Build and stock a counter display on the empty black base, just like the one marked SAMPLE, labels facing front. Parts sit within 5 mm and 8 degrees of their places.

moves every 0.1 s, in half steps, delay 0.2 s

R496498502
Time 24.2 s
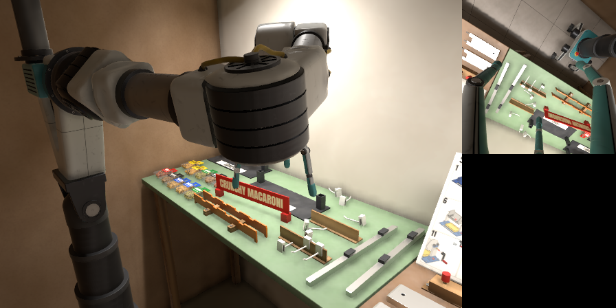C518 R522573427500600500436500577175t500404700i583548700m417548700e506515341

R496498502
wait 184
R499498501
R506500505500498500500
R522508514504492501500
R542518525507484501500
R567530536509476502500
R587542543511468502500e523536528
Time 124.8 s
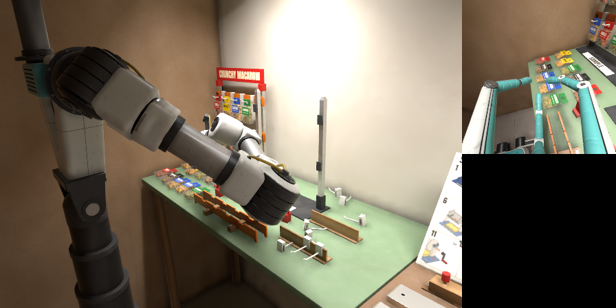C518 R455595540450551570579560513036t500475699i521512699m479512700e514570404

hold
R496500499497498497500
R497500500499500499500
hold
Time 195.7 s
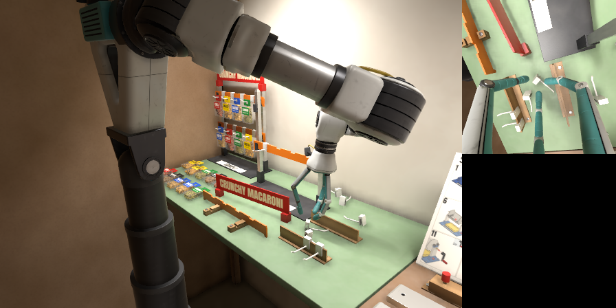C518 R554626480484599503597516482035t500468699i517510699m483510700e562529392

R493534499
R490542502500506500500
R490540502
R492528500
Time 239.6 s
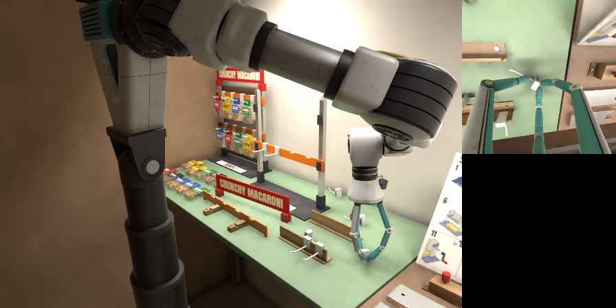C518 R580634438502599484513484402021t500469700i509505700m492505700e561521372

hold
Rt500503501
hold
Rt500504501
Rt500506500
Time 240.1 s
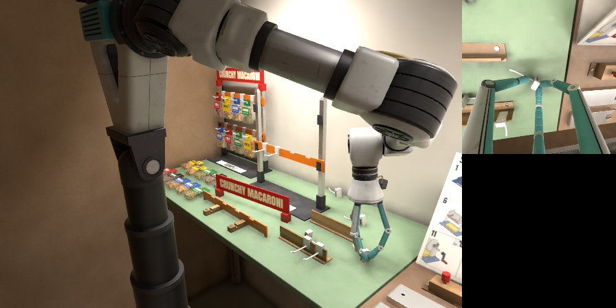C518 R580634438502599484513484402016t500471700i506503700m494503700e561521372

Rt500506500
Rt500506500
Rt500506500
Rt500507499
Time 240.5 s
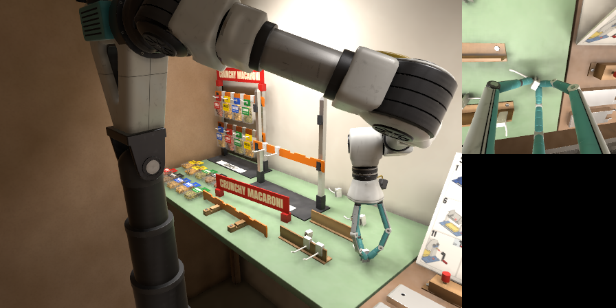C518 R580634438502599484513484402011t500478701i506503700m494503700e561521372

Rt500508498m501500499
Rt500509497m502499498
Rt500509497i499497499m502498498
Ri498495498m502495498
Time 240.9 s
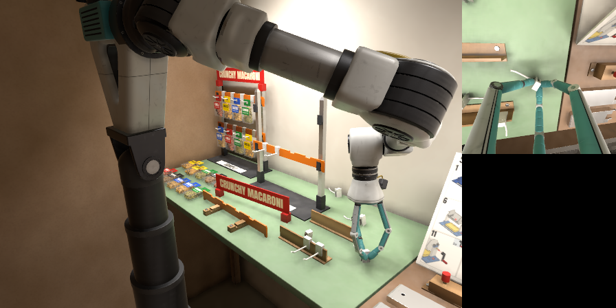C518 R580634438502599484513484402009t500483700i506505700m494505700e561521372

Rt500508498i498493498m503493499
Rt500507498i497491497m502492499
R497494500
R496476502500498500500
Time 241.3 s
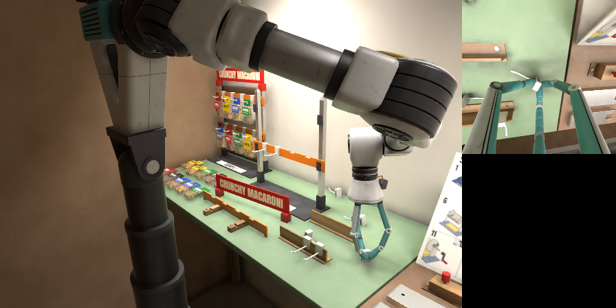C518 R580634438502599484513484402008t500484700i506505700m494505699e561521372

R493456502
R485444508501492501500
R473440516501486501500
R452440527502474504500
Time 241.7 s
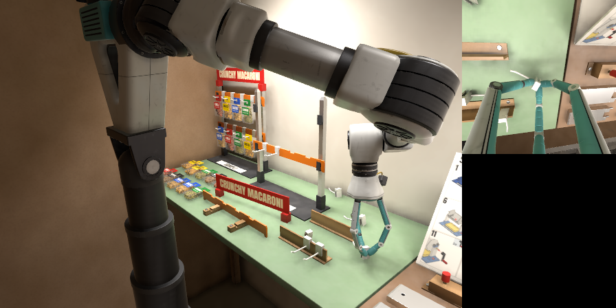C518 R579630438503599484514484402008t500483700i506503699m494504700e561520371

R433438539502462504500e509480502
R410430553502450507500e512482511
R393420566503440508500e515484522
R384414576505432510500
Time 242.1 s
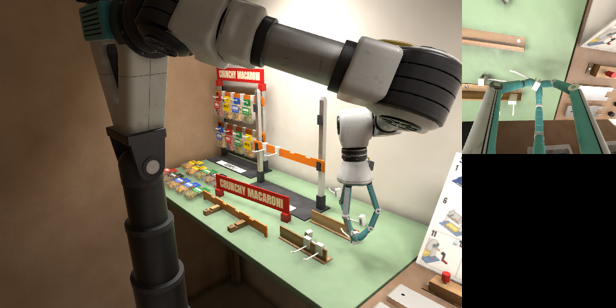C518 R572621442503599486529485405008t500483700i506503699m494504700e562517370

R382412585505426510500
R388416598505424510500
R396420611505424510500
R411426624505424510500
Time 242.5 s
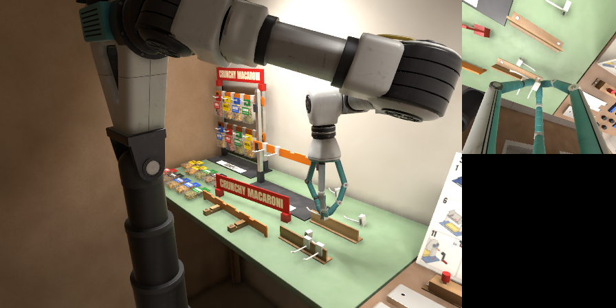C518 R555608454503599490561490422008t500483700i506503699m494504700e564515376

R423430635506422508500
R437434645507422507500
R450440652506420505500
R469444658507418504500
